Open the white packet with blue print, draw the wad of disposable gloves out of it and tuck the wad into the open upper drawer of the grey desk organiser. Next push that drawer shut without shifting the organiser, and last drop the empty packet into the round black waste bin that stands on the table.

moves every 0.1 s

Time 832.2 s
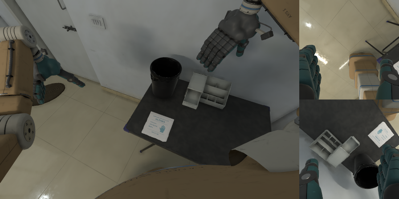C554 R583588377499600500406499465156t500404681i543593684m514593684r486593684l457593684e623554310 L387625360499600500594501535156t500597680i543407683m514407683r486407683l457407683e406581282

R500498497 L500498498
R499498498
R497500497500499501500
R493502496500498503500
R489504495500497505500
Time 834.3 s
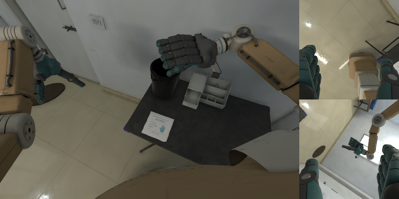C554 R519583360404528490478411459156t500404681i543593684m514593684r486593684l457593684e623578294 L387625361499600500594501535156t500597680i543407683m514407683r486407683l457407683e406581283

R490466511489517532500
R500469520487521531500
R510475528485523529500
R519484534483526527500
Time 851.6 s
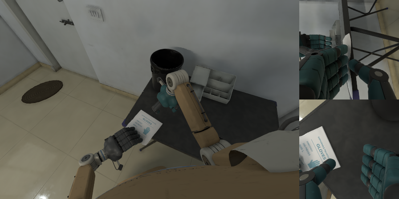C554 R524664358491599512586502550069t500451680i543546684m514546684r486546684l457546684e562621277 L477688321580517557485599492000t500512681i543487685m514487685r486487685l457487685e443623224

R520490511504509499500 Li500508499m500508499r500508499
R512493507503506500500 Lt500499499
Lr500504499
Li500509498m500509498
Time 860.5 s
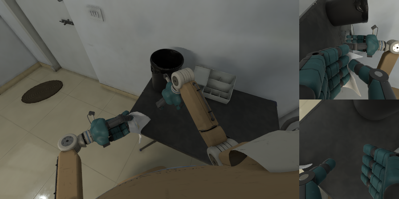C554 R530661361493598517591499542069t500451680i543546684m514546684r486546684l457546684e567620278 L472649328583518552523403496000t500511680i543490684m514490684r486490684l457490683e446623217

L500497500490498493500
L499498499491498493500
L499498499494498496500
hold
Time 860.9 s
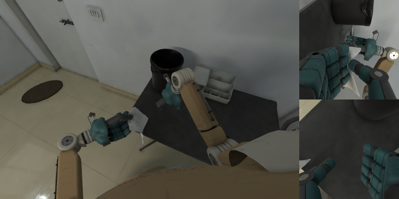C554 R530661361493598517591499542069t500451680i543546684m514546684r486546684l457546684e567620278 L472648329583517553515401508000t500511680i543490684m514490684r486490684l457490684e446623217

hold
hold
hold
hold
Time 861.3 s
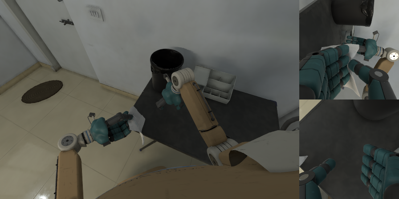C554 R530661361493598517591499542069t500451680i543546684m514546684r486546684l457546684e567620278 L472648329583518553515402509000t500511680i543490684m514490684r486490684l457490684e447623217

hold
hold
hold
hold
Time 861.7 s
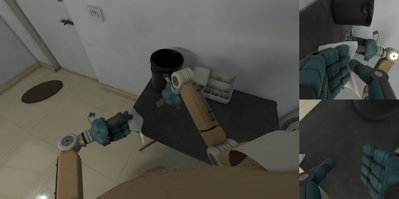C554 R530661361493598517591499542069t500451680i543546684m514546684r486546684l457546684e567620278 L472648329583518553515402509000t500511680i543490684m514490684r486490684l457490684e447623217

hold
hold
hold
L494499509500496499500
L489499518501492499500
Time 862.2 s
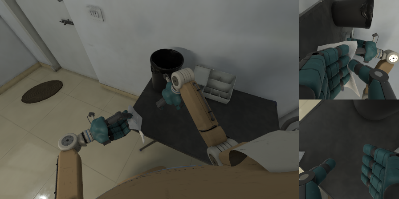C554 R530661361493598517591499542069t500451680i543546684m514546684r486546684l457546684e567620278 L471648332581517556514401509000t500511680i543490684m514490684r486490684l457490684e446623218

L487498523501491499500
L487499521501491499500
L489501518501491499500
L492504512501492499500
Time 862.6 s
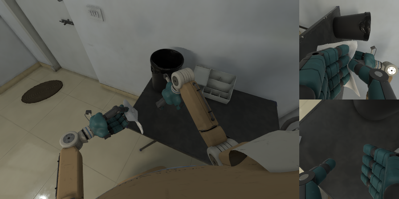C554 R530661361493598517591499542069t500451680i543546684m514546684r486546684l457546684e567620277 L466649341574515566511401509000t500511680i543490684m514490684r486490684l457490684e445623221

L496508506501495499500
L499513501500497499500
L502516497
L504518493500499500500
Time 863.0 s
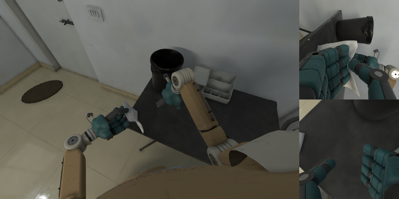C554 R530661361493598517591499542069t500451680i543546684m514546684r486546684l457546684e567620277 L466655341571514569510401509000t500511680i543490684m514490684r486490684l457490683e445623221

L504519492
L503518492
L502510495
L500503497
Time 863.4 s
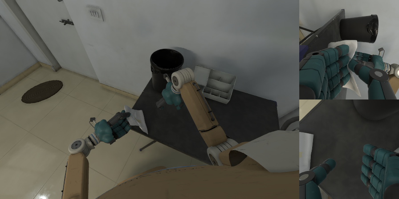C554 R530661361493598517591499542069t500451680i543546684m514546684r486546684l457546684e567620278 L467662339571514569510401509000t500511680i543490684m514490684r486490684l457490683e446623221

hold
hold
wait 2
L502504496499500501500
L503511492
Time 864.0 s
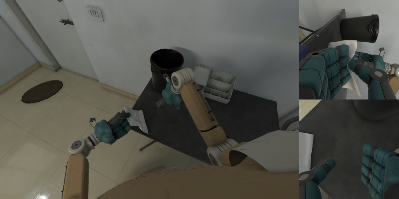C554 R530661361493598517591499542069t500451680i543546684m514546684r486546684l457546684e567620278 L467663339571515569511401510000t500511680i543490684m514490684r486490684l457490683e446623220

L504514490499500501500
L504514489499500501500
L504513488499500501500
L503512487
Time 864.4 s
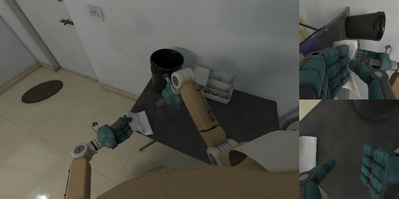C554 R530661361493598517591499542069t500451680i543546684m514546684r486546684l457546684e567620278 L469670334571517569512401511000t500511680i543490684m514490684r486490684l457490684e448623218

L503510486
L503509484500501500500
L503508485500502500500
L502508486
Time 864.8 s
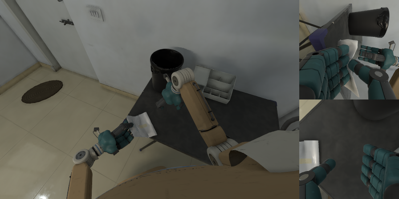C554 R530661361493598517591499542069t500451680i543546684m514546684r486546684l457546684e567620278 L471674328571517568513401511000t500511680i543490684m514490684r486490684l457490684e448623215

L501508487
L501509486500501500500
L502509488500502500500
L501508489
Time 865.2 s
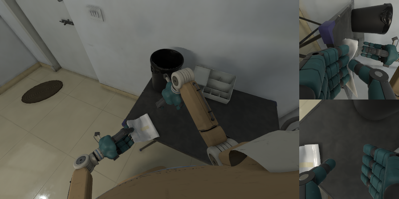C554 R530661361493598517591499542069t500451680i543546684m514546684r486546684l457546684e567620278 L472679323572517567513402511000t500511680i543490684m514490684r486490684l457490684e448623214

L500504493
hold
hold
R491501496498501500500t500501500i500499500m500499500r500499500l500499500 L502494502499501501500
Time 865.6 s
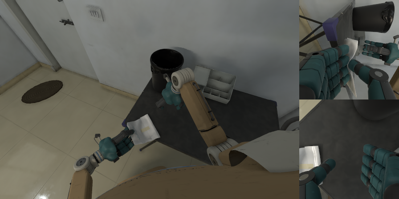C554 R530661361493598517591499542069t500451680i543546684m514546684r486546684l457546684e567620278 L472680322573517566513402511000t500511680i543490684m514490684r486490684l457490684e448623213

R482503492496503500500 L503490504498502502500
R477504491496503499500 L503489506498503503500
R478504491496503499500 L502490506498504502500
R478504491496503500500 L503491507498504502500
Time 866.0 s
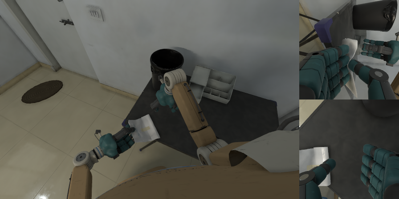C554 R522664358494599511592501538068t500451680i543545684m514545684r486545684l457545684e557621278 L473677324575522563517402514000t500511680i543490684m514490684r486490684l457490684e449623214

R479504491496504500500 L505494508498504502500
R479504491496504500500 L506495509499505502500
R479505491496503500500 L505496508499505502500
R478504491496503500500 L503496505499503501500
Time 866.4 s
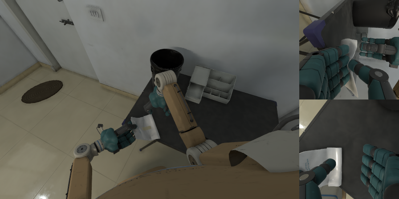C554 R513666354495600505594503533068t500451680i543545684m514545684r486545684l457545684e547621277 L475675328578526557521403515000t500511680i543490684m514490684r486490684l457490684e448623219

R478504491496503500500
R479504491496503501500 L500498499
R481504491496503501500
R488502494
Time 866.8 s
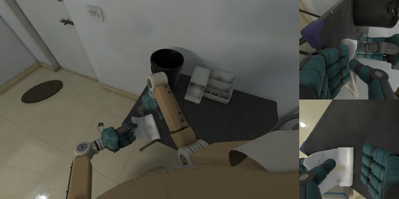C554 R504669351494600499596506528068t500451680i543545684m514545684r486545684l457545684e540620277 L476675328578526556522404515000t500511680i543490684m514490684r486490684l457490684e449623220

hold
hold
hold
R499504498500501500500
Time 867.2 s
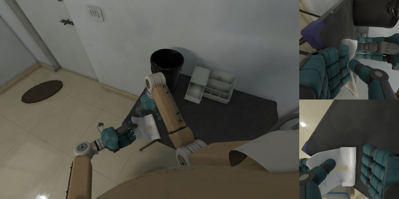C554 R503669350494600499596506528068t500451680i543545684m514545684r486545684l457545684e539619277 L476675328578526556521404515000t500511680i543490684m514490684r486490684l457490684e449623220

R497510497500501499500
R496513496
R495513496501501499500
R496513496
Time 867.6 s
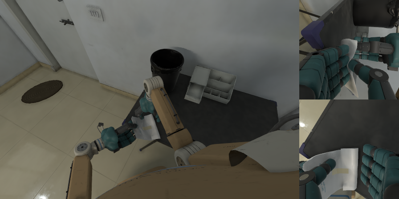C554 R501674349495600498596505527068t500451680i543545684m514545684r486545684l457545684e537619275 L476675328578526556521404515000t500511680i543490684m514490684r486490684l457490684e449623220

R497512496501501499500
R499507497
hold
R500498499
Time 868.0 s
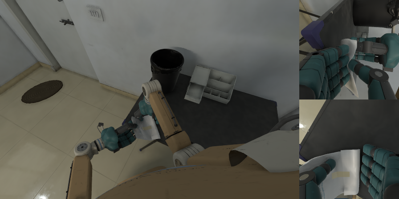C554 R500679349497600499597503526068t500451680i543545684m514545684r486545684l457545684e536620273 L476675328578526556521404515000t500511680i543490684m514490684r486490684l457490684e449623220

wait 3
R500500499
R500501499
R500502499
R501502499
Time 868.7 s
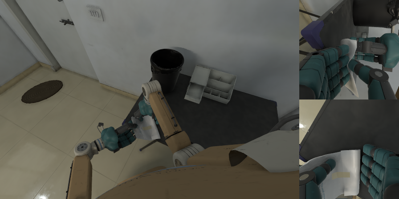C554 R500679349497600499597503526068t500451680i543545684m514545684r486545684l457545684e536620273 L476675329578526556521404515000t500511680i543490684m514490684r486490684l457490684e449623220

R501502499
R500502499
R500503499
R500503499
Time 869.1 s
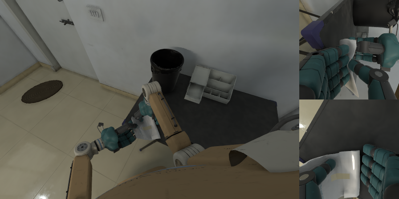C554 R500681349496600499597504526068t500451680i543545684m514545684r486545684l457545684e536620273 L476675329578526556521404515000t500511680i543490684m514490684r486490684l457490684e449623220

R500502499
R500498499
hold
hold
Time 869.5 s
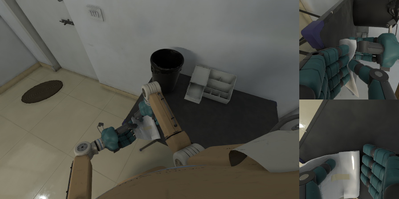C554 R500681349497600499597503526068t500451680i543545684m514545684r486545684l457545684e536620273 L476675329578526556521404515000t500511680i543490684m514490684r486490684l457490684e449623220

hold
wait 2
R499499499t500501500i500499500m500499500r500499500l500499500
R498499499t500507500i500493500m500493500r500493500l500493500
R497498499500499501500t500512500i500488500m500488500r500488500l500488500
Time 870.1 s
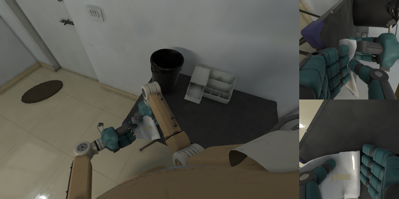C554 R500682348497600499597503526065t500452680i543544684m514544684r486544684l457544684e536620273 L476675329578526556521404515000t500511680i543490684m514490684r486490684l457490684e449623220

R497498498t500512500i500489500m500489500r500489500l500489500
R498498498500500501500t500507499i500497499m500497499r500497499l500497499
R498499498499500502500t500518495i500493498m500493498r500493498l500493498
R497499498t500526492i500488497m500488497r500488497l500488497
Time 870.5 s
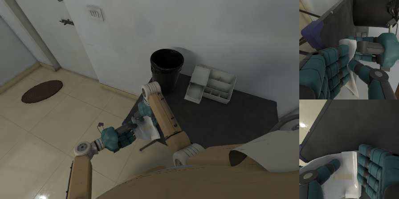C554 R499682348494600498596506527040t500467679i543533683m514533683r486533683l457533683e536620273 L476675329578526556521404515000t500511680i543490684m514490684r486490684l457490684e449623220

Rt500500501i500499501m500499501r500499501l500499501
R497498498500500501500t500493502i500502501m500502501r500502501l500502501
R497498499500500501500t500489504
R498498499500500501500t500493502
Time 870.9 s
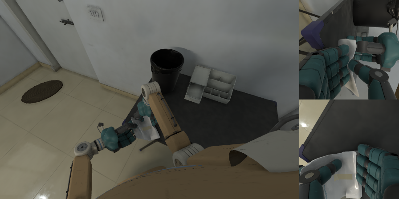C554 R497681348493600498596507527039t500467680i543532683m514532683r486532683l457532683e536619273 L476675329578526556521404515000t500511680i543490684m514490684r486490684l457490684e449623220

hold
hold
R502497499t500496500i500503500m500503500r500503500l500503500
R503496500
R504493501500499500500t500491500i500508500m500508500r500508500l500508500
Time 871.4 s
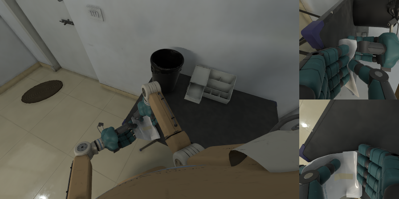C554 R498681348493600498596507527044t500464680i543533683m514533683r486533683l457533683e536620273 L476675328578526556521404515000t500511680i543490684m514490684r486490684l457490684e449623220

R504490502500498501500t500487500i500512500m500512500r500512500l500512500
R505488504500497501500t500483500i500516500m500516500r500516500l500516500
R506487505499496501500t500481500i500518500m500518500r500518500l500518500
R506487504499495501500t500479500i500519500m500519500r500519500l500519500
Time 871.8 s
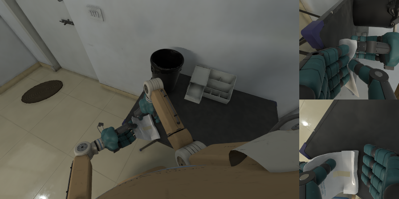C554 R500677350492600497595509531075t500449680i543550683m514550683r486550683l457550683e539620276 L476675329578526556521403515000t500511680i543490684m514490684r486490684l457490684e449623220

R505487504500495501500t500479500i500519500m500519500r500519500l500519500
R504489503501495500500t500478500i500519500m500519500r500519500l500519500
R503490503501494501500t500479500i500519500m500519500r500519500l500519500
R502491502501493501500t500480500i500517500m500517500r500517500l500517500 L499498497
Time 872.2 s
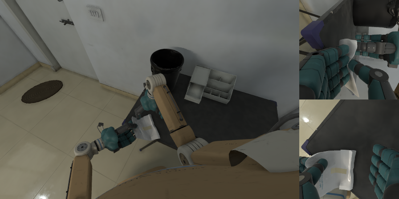C554 R502672352491600497592510538120t500427681i543573684m514573684r486573684l457573684e541619278 L476675328578526556521404515000t500511680i543490684m514490684r486490684l457490684e449623220

R501491503502491502500t500482500i500518500m500518500r500518500l500518500 L498499496500499500500
R500492503503488502500t500485500i500510501m500510501r500510501l500510501 L497500494500498499500
R500492503504486502500i500506501m500506501r500506501l500506501 L497500492501497499500
R498492503505484503500t500494500i500505499m500505499r500505499l500505499 L497501491501497499500
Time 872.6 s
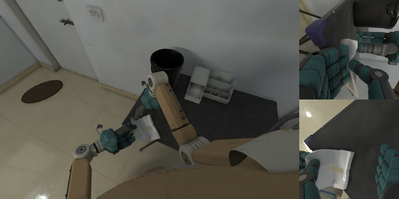C554 R502669353488599499583510554155t500408681i543589684m514589684r486589684l457589684e542619279 L475675326577525558520403515000t500511680i543490684m514490684r486490684l457490684e449623217

R497492503505483503500t500496499i500504499m500504499r500504499l500504499 L497502492501498499500
R497493502505484503500 L497503493501498499500
R497494502505485503500 L497504494
R497495501504486502500 L498505494501499499500
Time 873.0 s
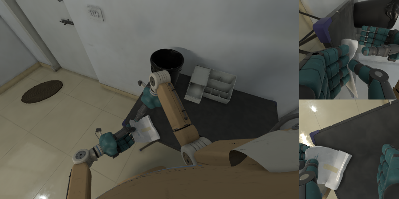C554 R500667355483598503567509574156t500405680i543593683m514593683r486593683l457593683e544620279 L473677324576524561519403515000t500511680i543490684m514490684r486490684l457490684e449623215

R496495501504487502500t500499500 L498505495501499499500
R496496501504487502500 L498506495501499499500
R496497500504487502500 L498505496501499499500
R495497499504488503500 L499503497
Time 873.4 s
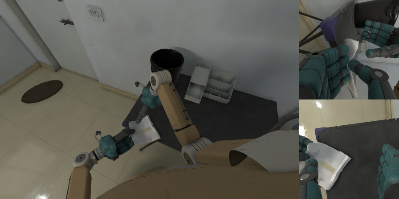C554 R499666356479598505550507586156t500403680i543593683m514593683r486593683l457593683e544620279 L473680322575522562517402513000t500511680i543490684m514490684r486490684l457490684e448623214

R495497499504488503500 L500500499
R495497499504488502500
R494498499504487502500
R492498499504487502500
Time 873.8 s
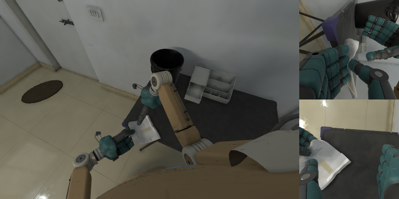C554 R496665356475597506535503594156t500403680i543593683m514593683r486593683l457593683e545620278 L472681322575522562517402513000t500511680i543490684m514490684r486490684l457490684e448623214

R492499498504488502500
R492499498504488503500
R492499497504488503500
R492499497504488502500
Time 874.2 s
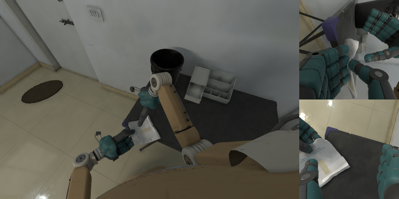C554 R492665356469595506514498599156t500403680i543593683m514593683r486593683l457593683e544620277 L472681322575522562517402513000t500511680i543490684m514490684r486490684l457490684e448623214

R492500497504488502500
R492501497504489502500
R492501496504490502500
R492500497504489502500
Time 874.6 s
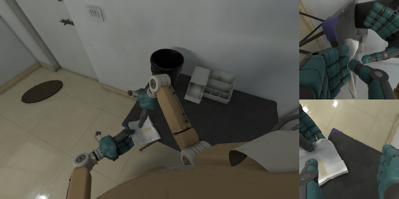C554 R489666355466594506499493600156t500403680i543593683m514593683r486593683l457593683e543620276 L473681322575522562517402513000t500511680i543490684m514490684r486490684l457490684e448623214

R492499497503489502500
R492499497503490502500
R492500497504490502500
R492500497504490502500
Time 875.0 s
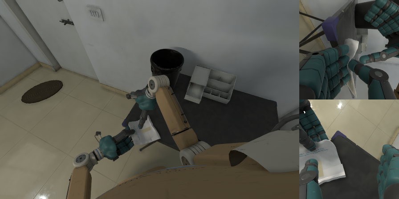C554 R485667354462592505481487597156t500403680i543593683m514593683r486593683l457593683e542620275 L473681322575522562517402513000t500511680i543490684m514490684r486490684l457490684e448623214

R493500497503490502500
R495499498502494502500
R499499499
R500499499500500500500
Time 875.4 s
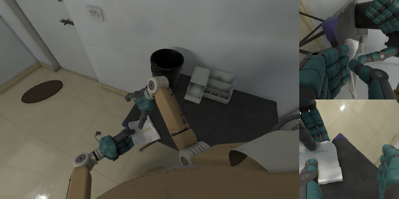C554 R483667353459591504472483595156t500403680i543593683m514593683r486593683l457593683e542620275 L473681322575522562517402513000t500511680i543490684m514490684r486490684l457490684e448623214

hold
R500498499
hold
hold
hold
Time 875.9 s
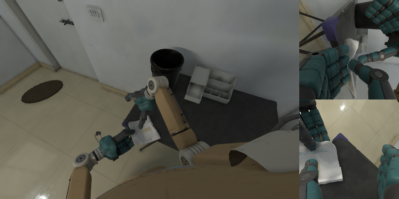C554 R483667353460591504472484595156t500403680i543593683m514593683r486593683l457593683e542620275 L473681322575522562517402513000t500511680i543490684m514490684r486490684l457490684e448623215

R499504497
R497509495
R495511494501500500500
R495511494
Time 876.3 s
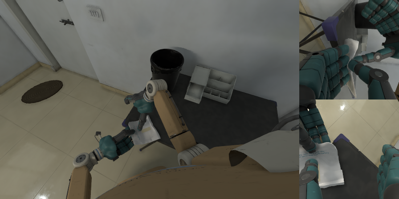C554 R481671351460591504472483594156t500403680i543593683m514593683r486593683l457593683e540620273 L473681322575522562517402513000t500511680i543490684m514490684r486490684l457490684e448623214

R495511494501501501500
R496510494
hold
R500500498
